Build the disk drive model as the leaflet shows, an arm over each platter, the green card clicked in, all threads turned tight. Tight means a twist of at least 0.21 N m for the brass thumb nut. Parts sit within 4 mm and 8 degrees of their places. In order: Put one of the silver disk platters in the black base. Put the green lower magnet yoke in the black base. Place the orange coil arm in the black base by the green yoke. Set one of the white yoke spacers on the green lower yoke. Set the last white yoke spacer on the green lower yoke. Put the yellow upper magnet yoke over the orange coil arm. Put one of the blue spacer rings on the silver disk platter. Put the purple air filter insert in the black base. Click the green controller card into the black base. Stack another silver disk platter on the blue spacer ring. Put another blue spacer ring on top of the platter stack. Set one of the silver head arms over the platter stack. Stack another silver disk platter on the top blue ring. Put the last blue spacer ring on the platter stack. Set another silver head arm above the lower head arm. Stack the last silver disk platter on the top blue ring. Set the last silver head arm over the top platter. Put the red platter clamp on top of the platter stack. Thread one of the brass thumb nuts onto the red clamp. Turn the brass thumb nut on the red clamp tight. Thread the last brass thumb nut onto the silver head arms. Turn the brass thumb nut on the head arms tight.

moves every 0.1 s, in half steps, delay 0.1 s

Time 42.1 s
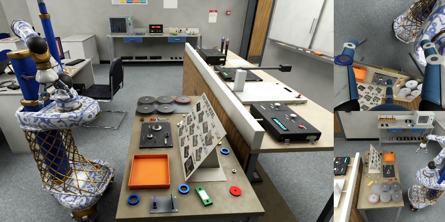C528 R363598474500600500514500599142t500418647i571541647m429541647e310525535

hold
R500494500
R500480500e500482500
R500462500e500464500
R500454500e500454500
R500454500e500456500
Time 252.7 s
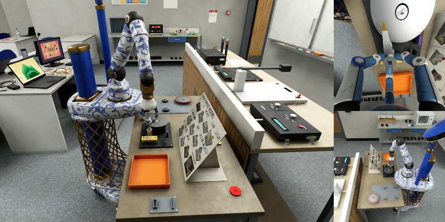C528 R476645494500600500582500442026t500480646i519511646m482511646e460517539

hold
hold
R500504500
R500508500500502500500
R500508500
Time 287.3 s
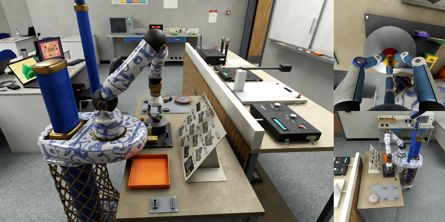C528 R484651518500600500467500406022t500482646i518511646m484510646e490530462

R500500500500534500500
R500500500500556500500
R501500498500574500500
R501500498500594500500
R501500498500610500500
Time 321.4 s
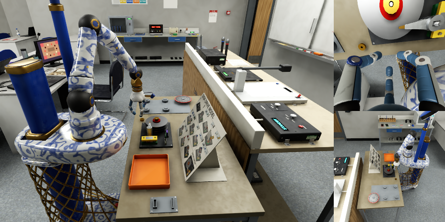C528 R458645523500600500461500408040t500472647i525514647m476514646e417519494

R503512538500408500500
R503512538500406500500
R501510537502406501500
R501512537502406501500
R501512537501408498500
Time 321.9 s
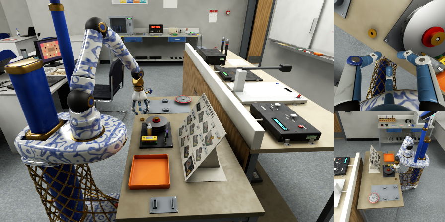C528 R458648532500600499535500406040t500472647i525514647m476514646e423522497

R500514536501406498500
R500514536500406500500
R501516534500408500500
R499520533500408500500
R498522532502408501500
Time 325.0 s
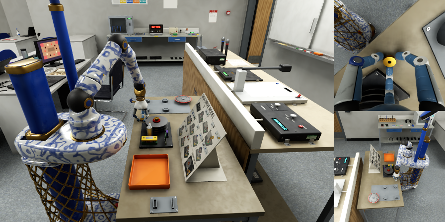C528 R457672549499600500591501541030t500478647i520512646m480512646e441540509

Ri496498500m504498500
Rt500505500i496498500m504498500
R500502500t500502499i497498499m503498499
R500502500t500507497i491495496m508495496
R500498500t500511494i485491492m514491492
R501482496500496500500t500513494i484491491m516491491
R503462490500486500500
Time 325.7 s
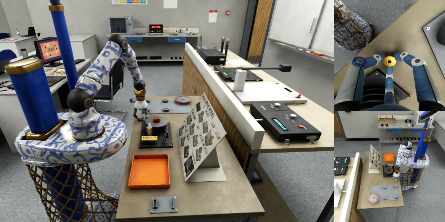C528 R457671549500600500591500542023t500481646i517510646m483510646e440539509

R505450478500462500500
R508448471500436500500m515492493
R512450463498418499500i485491492
R513456462498410499500
R511458460498408499500
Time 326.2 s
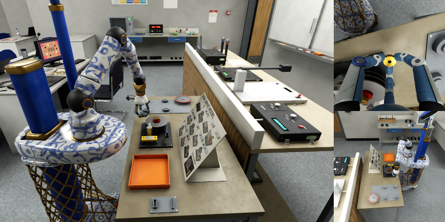C528 R459659541500600500554500584023t500481646i517510646m483510646e443530496

R512460459499406502500
R514462457499408502500
R515464456497406500500
R515466456498406499500
R515468453498406499500
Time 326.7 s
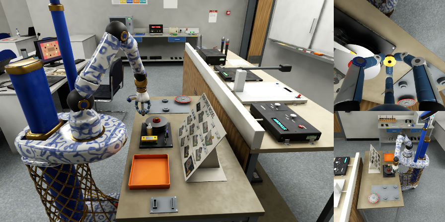C528 R463649530500600500472500596023t500481646i517510646m483510646e447523480

R516470451497406500500
R516472451497406500500
R517474450499406502500
R517476450499408502500
R516480448500408500500
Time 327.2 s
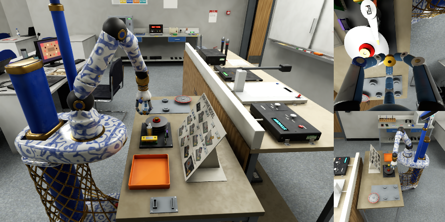C528 R468641517500600500410500543023t500481646i517510646m483510646e449519464

R517482447498408499500
R518486445497408500500
R518492445497408500500
R517498444499406502500
R515504446500410500500
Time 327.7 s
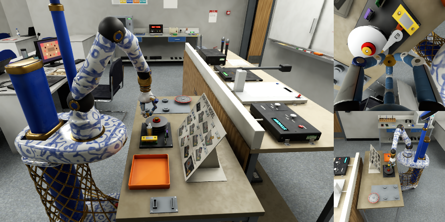C528 R472639503500600500408500462023t500481646i517510646m483510646e450519449

R514516447500420500500
R513528454500434500500
R508532471500460500500
R503530487498482499500
R500516497
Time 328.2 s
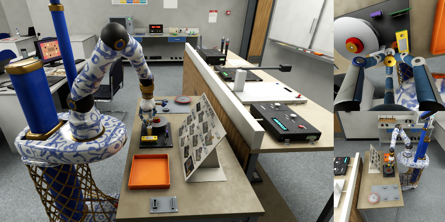C528 R475645494500600500436500423023t500481646i517510646m483510646e455523441

hold
hold
hold
R500504503
R500508503
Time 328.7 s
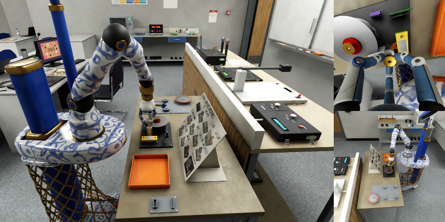C528 R475646494500600500436500423023t500481646i517510646m483510646e456524441

R500510503
R500508500
R500508500
R500508500
hold
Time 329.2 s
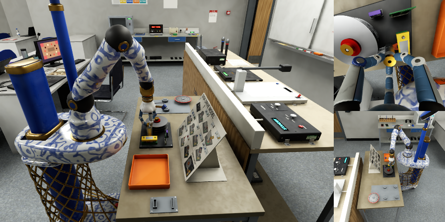C528 R475648494500600500436500423023t500481646i517510646m483510646e458525442

hold
hold
R500502500
R500506500
hold
Rt500511495i485490491m515493492
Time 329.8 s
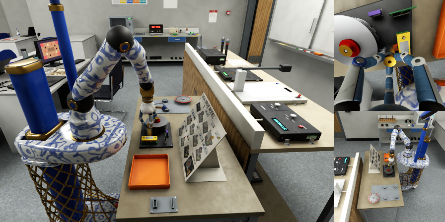C528 R475649494501600500436500423023t500481646i518510646m483510646e458525443

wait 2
R500502500502516501500
R500502500502534501500
R500502500500556500500
R501502498500574500500i484492492m513492493
R501502498500594500500
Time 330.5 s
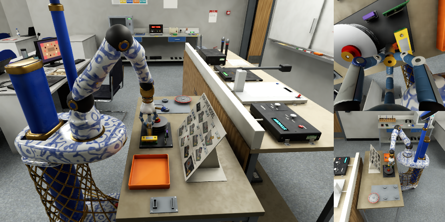C528 R475649494500600500417500444023t500481646i519509646m484511645e456523446

R501502498502612501500
R500502497502618501500
R500500497500620500500
R500500497500620500500
R500500497500618500500
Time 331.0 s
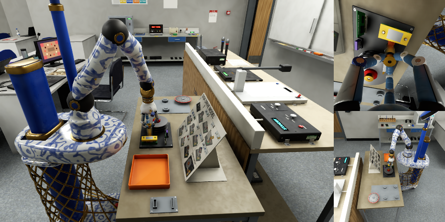C528 R476649494500600500413500549023t500481646i518509646m484510645e451519454

R498500496502618501500
R497500498502620501500
R497500498500620500500i483492492m513491493
R497500498500618500500
R497500500502618501500
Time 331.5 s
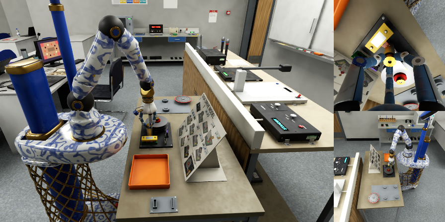C528 R475649494500600500490500600023t500481646i517510646m483510646e446517462

R497500500502618501500
R497500500500618500500
R497500500500618500500
R497500500502618501500
R497500500502620501500i485491492m515493493
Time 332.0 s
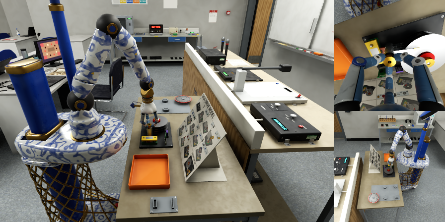C528 R475649494500600500588500548023t500482646i517510646m482510646e442517468

R497500500500618500500
R499500502500618500500
R499500502500618500500
R499500502500618500500
R499500502500618500500
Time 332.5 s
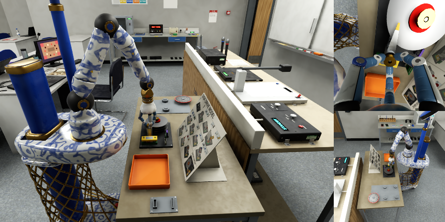C528 R475649494500600500590500456023t500482646i518510646m483511646e438517475

R499500502501620498500
R500500500501620498500
R500500500500620500500
R500500500500616500500
R500500500500618500500
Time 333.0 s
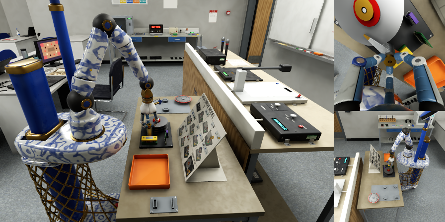C528 R475650494500600500504500400023t500482646i518510646m484510646e434517481

R500498500500618500500
R500500500500616500500i482493491m512491493
R501500498500618500500
R501498498500610500500
R498500499500572500500
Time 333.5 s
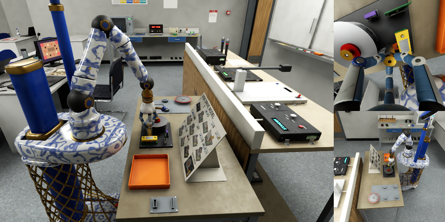C528 R475650494500600500415500447023t500481646i518510646m483509646e430519489

hold
R498498499500504500500t501512495i484492492m514493493
hold
hold
R498498499500496500500t501509496i488494494m511495495
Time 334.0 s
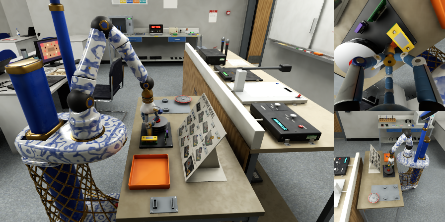C528 R475650494500600500406500467023t500481646i517510646m483509646e430520490

R498496499500494500500t500503499i496498499m504498499
R498496499500492500500t500499500i501500500m499500500
R498496499500480500500t500499500i501501500m499501500
R498498499500442500500t500499499i501501499m499501499
R498498499500404500500t500499499i502501499m499501499
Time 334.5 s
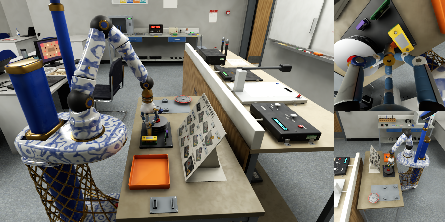C528 R475649494500600500415500448027t500478647i519511646m481510646e430519488

R501500498500386500500t500497500i503502500m497502500
R500500500500378500500i503501500
R500500500498378499500t500498499i501501500
R500498500498378499500t500498500i501500501
R502498501500380500500m499501501
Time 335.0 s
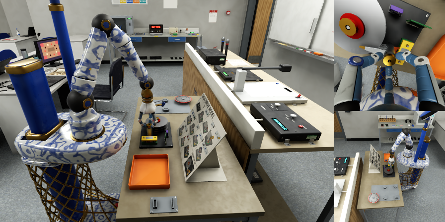C528 R475649494500600500516500401034t500474646i522513646m478512646e434517481

R500498500500378500500i501500501
R500500500500378500500m499501500
R500500500499380502500
R501500498499380502500i500501500
R501500498500378500500
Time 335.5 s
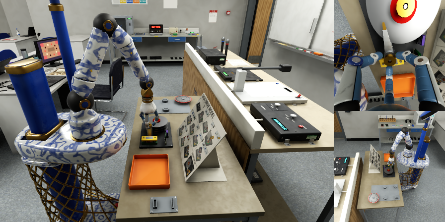C528 R475649494500600500591500459036t500474646i523513647m477513646e438516474

R500500500500380500500
R500498500500382500500
R500500500500378500500
R500500500500378500500
R500500500499380502500
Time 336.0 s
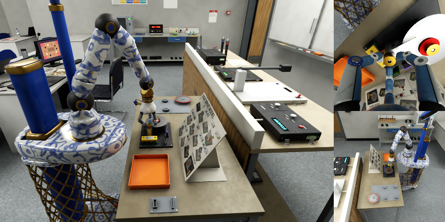C528 R475649494500600500578500562036t500474646i522513647m477513646e442516467

R500500500497380500500
R500500500500380500500
R498500499500380500500
R498500499500380500500
R500500500500380500500
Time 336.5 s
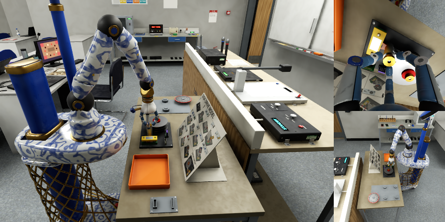C528 R475649494500600500480500598036t500474646i522514647m477513646e446517461

R500500500500382500500e515506478
R500500500498380499500
R500500500498378499500
R500500500500380500500
R500500500500380500500
